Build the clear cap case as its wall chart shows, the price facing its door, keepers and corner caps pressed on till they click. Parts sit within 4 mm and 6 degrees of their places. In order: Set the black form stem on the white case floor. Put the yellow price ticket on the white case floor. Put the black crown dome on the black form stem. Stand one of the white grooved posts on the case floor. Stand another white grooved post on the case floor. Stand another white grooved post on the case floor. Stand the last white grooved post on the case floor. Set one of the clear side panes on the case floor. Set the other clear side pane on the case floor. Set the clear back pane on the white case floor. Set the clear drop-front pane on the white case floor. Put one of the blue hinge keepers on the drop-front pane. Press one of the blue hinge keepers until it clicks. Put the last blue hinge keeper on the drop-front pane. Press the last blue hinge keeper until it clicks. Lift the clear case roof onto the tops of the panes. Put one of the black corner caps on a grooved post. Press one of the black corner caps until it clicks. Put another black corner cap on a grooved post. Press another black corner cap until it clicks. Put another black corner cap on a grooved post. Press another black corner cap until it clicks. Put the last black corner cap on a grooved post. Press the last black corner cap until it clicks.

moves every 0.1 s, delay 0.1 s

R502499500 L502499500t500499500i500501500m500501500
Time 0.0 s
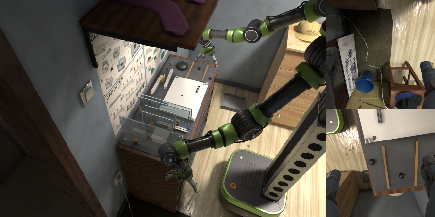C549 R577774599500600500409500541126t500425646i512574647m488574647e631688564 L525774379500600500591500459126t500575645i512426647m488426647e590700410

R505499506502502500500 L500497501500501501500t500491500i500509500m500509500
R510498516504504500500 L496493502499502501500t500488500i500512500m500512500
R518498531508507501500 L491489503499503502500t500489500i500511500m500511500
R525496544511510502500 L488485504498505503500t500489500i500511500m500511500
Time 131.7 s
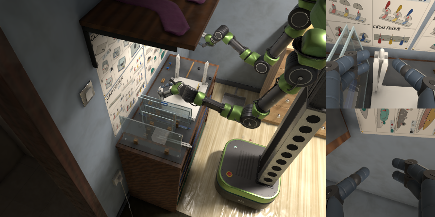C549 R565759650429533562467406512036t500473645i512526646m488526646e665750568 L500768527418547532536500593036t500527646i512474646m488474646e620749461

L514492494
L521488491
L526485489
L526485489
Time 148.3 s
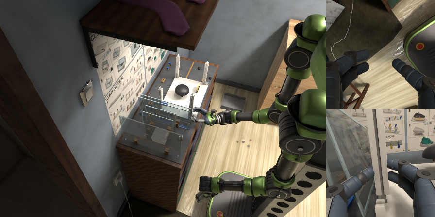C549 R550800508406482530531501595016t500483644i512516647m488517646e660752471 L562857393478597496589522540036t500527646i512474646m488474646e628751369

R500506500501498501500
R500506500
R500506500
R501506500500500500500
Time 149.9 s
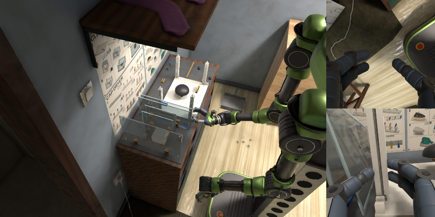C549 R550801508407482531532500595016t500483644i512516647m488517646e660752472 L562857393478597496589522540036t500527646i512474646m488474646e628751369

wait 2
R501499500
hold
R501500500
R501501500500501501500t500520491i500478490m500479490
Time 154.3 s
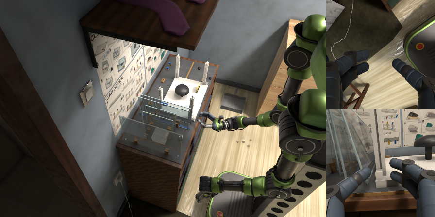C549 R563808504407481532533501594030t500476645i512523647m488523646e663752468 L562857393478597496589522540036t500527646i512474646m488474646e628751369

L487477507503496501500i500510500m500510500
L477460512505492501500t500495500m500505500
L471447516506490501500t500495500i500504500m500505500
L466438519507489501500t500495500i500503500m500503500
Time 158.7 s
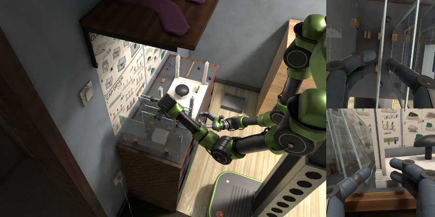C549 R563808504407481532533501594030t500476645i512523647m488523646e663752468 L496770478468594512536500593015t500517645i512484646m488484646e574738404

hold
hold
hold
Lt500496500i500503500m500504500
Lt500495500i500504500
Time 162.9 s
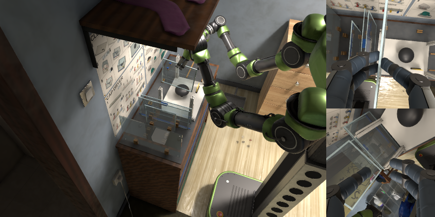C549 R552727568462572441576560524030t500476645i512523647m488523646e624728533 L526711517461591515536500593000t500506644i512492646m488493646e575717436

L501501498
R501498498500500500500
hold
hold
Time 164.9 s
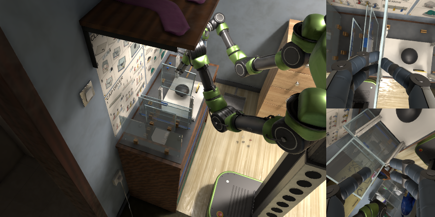C549 R552726568463571440577559523030t500476645i512523647m488523646e623727534 L525716514461591514533500594000t500507644i512493646m488493646e576721433

L501505498
L502504498
L503503497
L504502497
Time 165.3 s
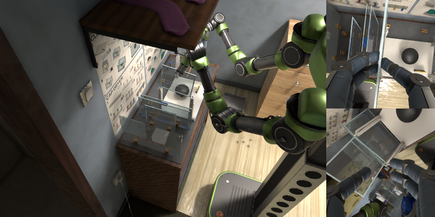C549 R552726568463571440577559523030t500476645i512523647m488523646e623727534 L525718514461591514533500594000t500507644i512493646m488493646e576722433

L503502498500500499500
L500503499499500497500
L497503500499500496500
L495503500499500496500
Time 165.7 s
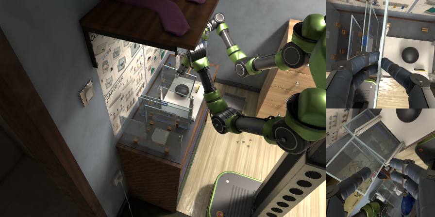C549 R552726568463571440577559523030t500476645i512523647m488523646e623727534 L525719514462592513533500594000t500506644i512493646m488493647e577722432

L495503500499500496500
L495502500499500496500t500480489m500521489
L495502500499500496500
L495503501498500497500
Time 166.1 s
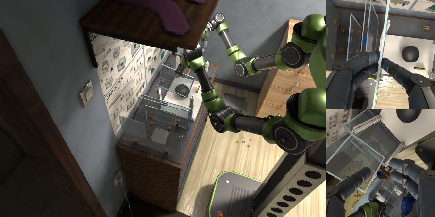C549 R552726568463571440577559523030t500476645i512523647m488523646e623727534 L523720515466593512533500594000t500507644i512493645m488492647e575720433

L496505500
L497506500
L501499498500500500500
L501497499
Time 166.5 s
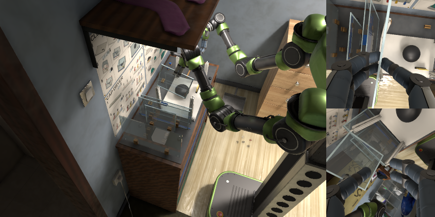C549 R552726568463571440577559523030t500476645i512523647m488523646e623727534 L522721515467594511533500594000t500507644i512493645m488492647e573719433

L501497499500500499500
hold
L501499498i500517492m500522488
hold
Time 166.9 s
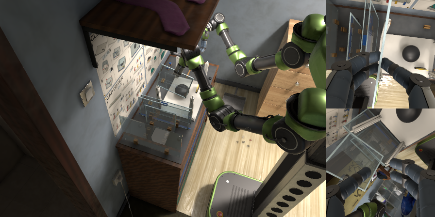C549 R551726568463571440577559523030t500476645i512523647m488523646e623727534 L522721515468594511533500594000t500507645i512493645m488492647e573719434

hold
L502499497
L504499496
L506498495
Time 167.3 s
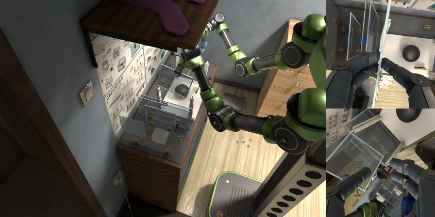C549 R552726568463571440577559523030t500476645i512523647m488523646e623727534 L523721515468594511533500594000t500507645i512493645m488492647e573719433

L507498495
L507498495
L507499495
L506499495
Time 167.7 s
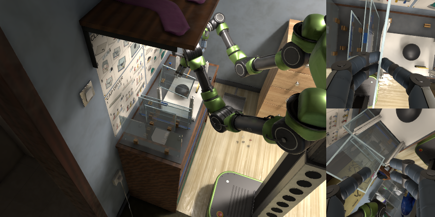C549 R552726568463571440577559523030t500476645i512523647m488523646e623727534 L525720514467594511533500594000t500507645i512493645m488492647e574720433

L506499495
L505497496
L505495496m500523487
L503492497
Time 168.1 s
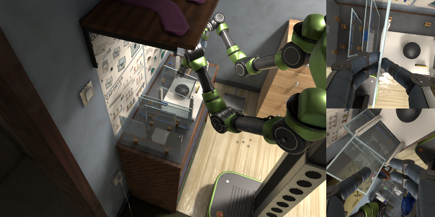C549 R552726568463571440577559523030t500476645i512523647m488523646e623727534 L526720513468594511533500594000t500507645i512493645m488492647e575721433

L502487498
L501481498500500499500
L501475498
L500473498
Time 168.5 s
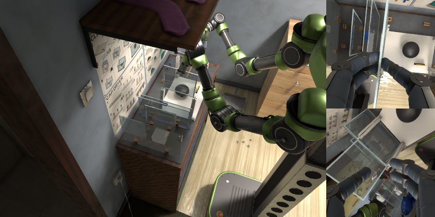C549 R552726568463571440577559523030t500476645i512523647m488523646e623727534 L527716512468594511533500594000t500507645i512493646m488493646e575720434

L500474499
L501482498
hold
L501496498
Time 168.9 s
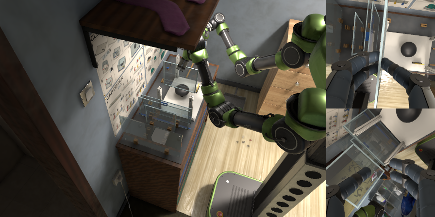C549 R552726568463571440577559523030t500476645i512523647m488523646e623727534 L527708513469594511533500594000t500507645i512493646m488493646e573715436

hold
hold
hold
hold
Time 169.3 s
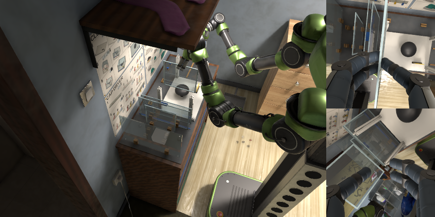C549 R552726568463571440577559523030t500476645i512523647m488523646e623727533 L527708512469594511533500594000t500507645i512493646m488493646e573715437

hold
hold
hold
hold
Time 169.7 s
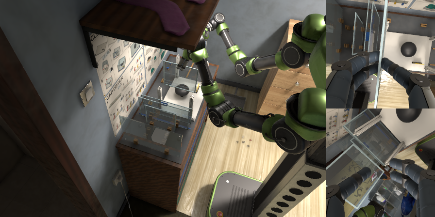C549 R552726568463571440577559523030t500476645i512523647m488523646e623727534 L527708513469594511533500594000t500507645i512493646m488493646e572715437

hold
hold
hold
hold
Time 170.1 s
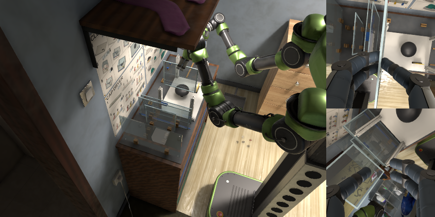C549 R552726568463571440577559523030t500476645i512523647m488523646e623727534 L527708513469594511533500594000t500507645i512493646m488493646e573715437

hold
hold
Lt500480490i500519490
hold
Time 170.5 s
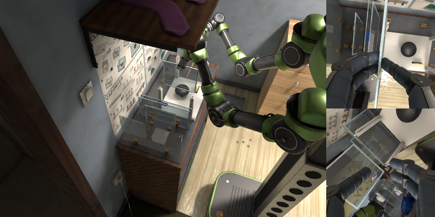C549 R552726568463571440577559523030t500476645i512523647m488523646e623727534 L527708513469594511533500594000t500507645i512493646m488493646e573715437

hold
hold
hold
hold
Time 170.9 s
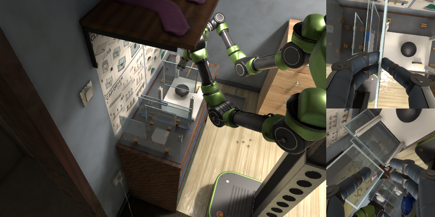C549 R552726568463571440577559523030t500476645i512523647m488523646e623727534 L527708513469594511533500594000t500507645i512493646m488493646e573715437

hold
hold
hold
hold
hold
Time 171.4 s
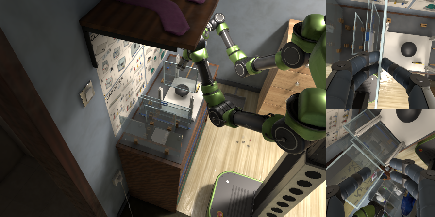C549 R552726568463571440577559523030t500476645i512523647m488523646e623727534 L527708513469594511533500594000t500507645i512493646m488493646e573715437

hold
L500503499501501502500
L498507500501501503500
L497510501502502504500
L497510501502502505500
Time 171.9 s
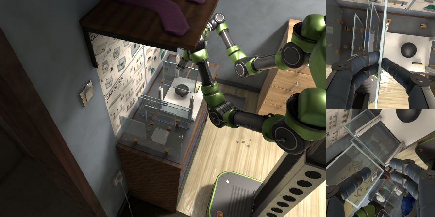C549 R552726568463571440577559523030t500476645i512523647m488523646e623727534 L526709513467594512534500594000t500507645i512493646m488493646e573716436

hold
hold
L501500499
hold
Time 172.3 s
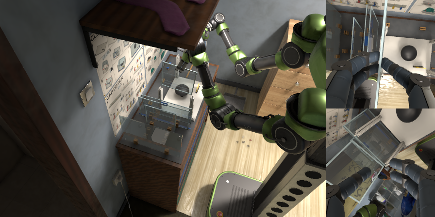C549 R552726568463571440577559523030t500476645i512523647m488523646e623727534 L525712513464592514535500594000t500507645i512493646m488493646e574718435

hold
hold
L500500498
L500502499
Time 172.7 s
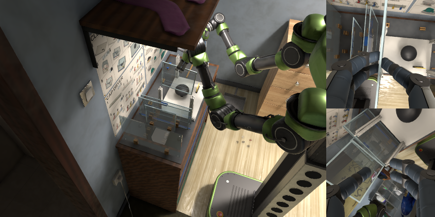C549 R552726568463571440577559523030t500476645i512523647m488523646e623727534 L525712514463592514535500594000t500507645i512493646m488493646e574718435

L499504499
L499505500
L500505499
L501505499
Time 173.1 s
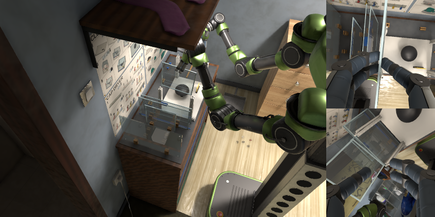C549 R552726568463571440577559523030t500476645i512523647m488523646e623727534 L525713514463592514535500594000t500507645i512493646m488493646e574719434

L502505498
L502505498
L502506498
L502506498
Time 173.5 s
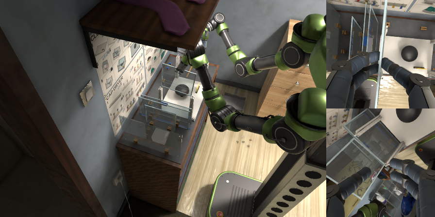C549 R552726568463571440577559523030t500476645i512523647m488523646e623727534 L525716514463592514535500594000t500507645i512493646m488493646e575720434

L502506498
L502505498
L501504498
L500503498500500499500
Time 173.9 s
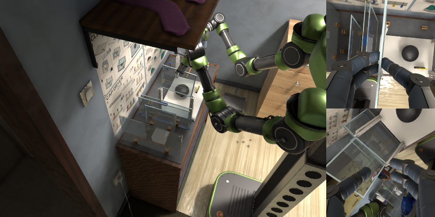C549 R552726568463571440577559523030t500476645i512523647m488523646e623727534 L525718514463592514535500594000t500507645i512493646m488493646e576721433

L498502499499500498500
L496502500499500497500
L495502501499500496500
L495502501499500496500
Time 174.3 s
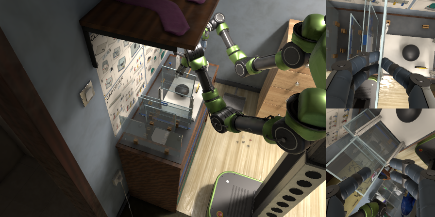C549 R552726568463571440577559523030t500476645i512523647m488523646e623727534 L525719514465593513535500594000t500507645i512493646m488493646e575721433

L495502500499500497500
L495502500499500497500
L496502500499500497500
L497503500
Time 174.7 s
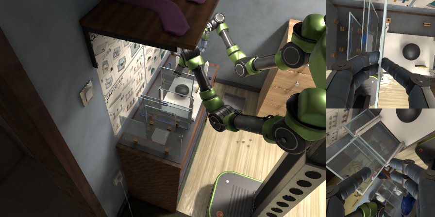C549 R552726568463571440577559523030t500476645i512523647m488523646e623727534 L523721515469594511535500594000t500507645i512493646m488493646e573719433

L499504499
hold
hold
hold
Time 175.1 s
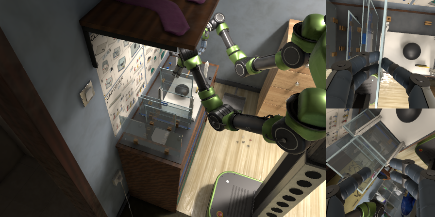C549 R552726568463571440577559523030t500476645i512523647m488523646e623727534 L522722515471595511535500594000t500507645i512493646m488493646e572718433

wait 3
L500498498
hold
hold
L503505502498500501500
L504513506495500502500
L505520508494500503500
